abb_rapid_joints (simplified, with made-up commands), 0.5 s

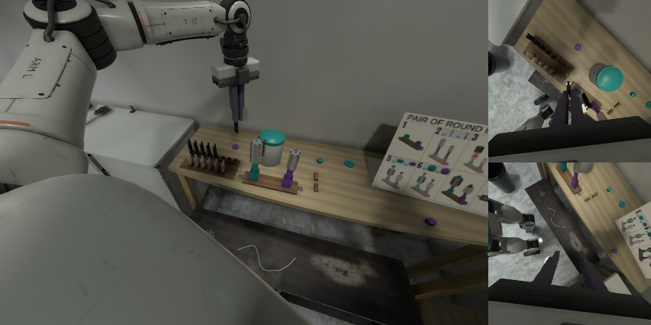R joints 118 64 -98 104 -65 89 -29, 443 -263 328, 9 28 -96, 95 -32 0, 51. L joints 120 52 -117 78 -72 90 92, 521 379 276, 1 0 -100, 94 -34 1, 6. Torso joints 326. Base. Head 38 46. Camera 134 50 576, 55 43 -72, 61 -79 0
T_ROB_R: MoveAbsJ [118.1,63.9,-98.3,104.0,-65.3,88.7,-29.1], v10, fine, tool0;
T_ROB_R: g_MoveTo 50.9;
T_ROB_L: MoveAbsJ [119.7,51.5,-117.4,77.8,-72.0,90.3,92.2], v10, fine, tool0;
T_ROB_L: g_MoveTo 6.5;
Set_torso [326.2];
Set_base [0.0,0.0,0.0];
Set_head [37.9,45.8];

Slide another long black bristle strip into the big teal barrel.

T_ROB_L: MoveAbsJ [122.3,37.7,-118.1,77.1,-64.4,89.4,140.3], v300, fine, tool0;
T_ROB_L: g_MoveTo 0.5;
Set_head [37.7,45.8];
